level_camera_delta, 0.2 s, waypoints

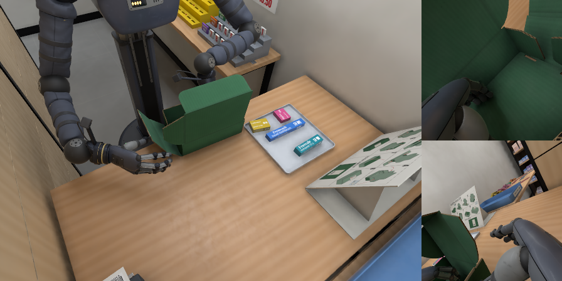R -135 622 447, 78 27 57, 62 -15 -77, 92, tips 14 -6 125, 21 97 127, 4 104 126, -12 103 122, -27 99 105. L 13 718 629, 0 100 -1, -27 0 96, 83, tips 15 3 124, 21 -95 125, 3 -94 124, -13 -96 122, -27 -96 107. Base. Camera 734, 3 79 61, 100 -4 0

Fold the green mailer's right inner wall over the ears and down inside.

R530494509512502499465t501527503i499489502m500491501r500495500l499498501 L501513503503500500499t500497500i501500500m500499501r500500500l500498500 B500500500
